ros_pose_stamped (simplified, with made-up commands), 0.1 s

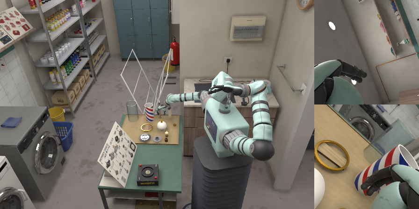R 274 -665 973, 0 1 -100, 89 -45 0, 42, tips 13 12 104, 20 66 105, 5 67 105. L 152 255 1712, 81 54 -21, -58 69 -44, 81, tips 13 10 103, 18 -89 104, 3 -90 105. Base. Camera 545 1124 2340, -11 -81 -57, -98 17 -6
right_pose: {position: {x: 0.2744, y: -0.6652, z: 0.9731}, orientation: {x: -0.853, y: -0.522, z: -0.002, w: 0.004}}
right_gripper: {position: 0.0420}
right_thumb: {thumb_x: 0.0128, thumb_y: 0.0121, thumb_z: 0.1044}
right_index: {index_x: 0.0201, index_y: 0.0665, index_z: 0.1050}
right_middle: {middle_x: 0.0052, middle_y: 0.0668, middle_z: 0.1050}
left_pose: {position: {x: 0.1523, y: 0.2548, z: 1.7116}, orientation: {x: -0.394, y: 0.671, z: 0.038, w: 0.628}}
left_gripper: {position: 0.0806}
left_thumb: {thumb_x: 0.0128, thumb_y: 0.0104, thumb_z: 0.1033}
left_index: {index_x: 0.0178, index_y: -0.0891, index_z: 0.1042}
left_middle: {middle_x: 0.0034, middle_y: -0.0896, middle_z: 0.1052}
base: {forward: 0.0000, left: 0.0000, turn_left: 0.000}

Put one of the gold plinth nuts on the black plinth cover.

right_pose: {position: {x: 0.2747, y: -0.6830, z: 0.9326}, orientation: {x: -0.877, y: -0.481, z: 0.000, w: 0.002}}
right_gripper: {position: 0.0421}
right_thumb: {thumb_x: 0.0132, thumb_y: 0.0118, thumb_z: 0.1042}
right_index: {index_x: 0.0200, index_y: 0.0668, index_z: 0.1050}
right_middle: {middle_x: 0.0052, middle_y: 0.0666, middle_z: 0.1050}
left_pose: {position: {x: 0.1525, y: 0.2547, z: 1.7116}, orientation: {x: -0.394, y: 0.671, z: 0.038, w: 0.628}}
left_thumb: {thumb_x: 0.0127, thumb_y: 0.0103, thumb_z: 0.1033}
left_index: {index_x: 0.0178, index_y: -0.0890, index_z: 0.1043}
base: {forward: 0.0001, left: 0.0001, turn_left: 0.000}
